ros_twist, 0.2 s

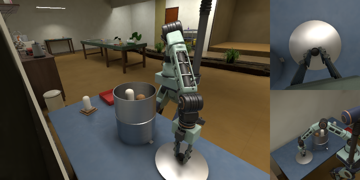R 454 399 51, 0 -1 -100, 0 100 -1, 33. Base. Camera 867 608 593, -55 -71 -43, -78 63 -4

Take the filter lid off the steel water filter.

twist: {linear: {x: 0.000, y: 0.000, z: 0.000}, angular: {x: 0.00, y: 0.00, z: 0.00}}
gripper: {position: 0.062}
cmd_vel: {linear: {x: 0.000, y: 0.000}, angular: {z: 0.00}}
